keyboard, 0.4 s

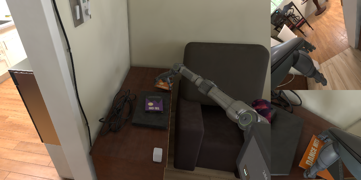R 221 925 1422, -5 100 -1, -87 -4 48, 114, tips 20 -18 144, 25 130 145, 5 130 147, -15 129 143, -33 122 123. L -160 915 282, 0 100 0, 98 0 -20, 114, tips 18 13 147, 25 -124 148, 5 -125 149, -15 -125 145, -33 -123 122. Camera 1719, -2 56 83, 100 3 0

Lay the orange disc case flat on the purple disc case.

R> a6 r62 s44 q4 thumb -1 -5 -1 index 0 1 0
